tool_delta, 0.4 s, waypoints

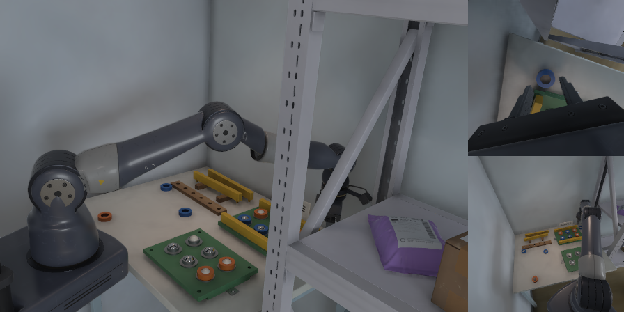R 290 632 1072, 1 100 0, -25 0 -97, 52. Base. Camera 1481, 2 36 93, 100 -5 0

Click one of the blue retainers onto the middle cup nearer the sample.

R501500534 B500500500
